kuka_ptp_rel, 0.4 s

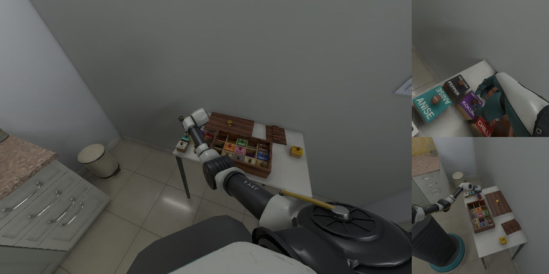R joints 45 -5 46 -22 -54 29, 684 -215 79, 5 -2 -100, 94 -34 5, 22, tips 15 28 124, 24 65 126, 6 65 125, -10 40 66, -21 39 59. Torso joints 447. Base. Camera 68 -30 699, 63 -23 -74, -35 -94 0

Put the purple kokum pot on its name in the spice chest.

PTP_REL {A1 -0.26, A2 0.05, A3 -2.19, A4 -0.65, A5 2.28, A6 1.12}
GRIP(22.0)
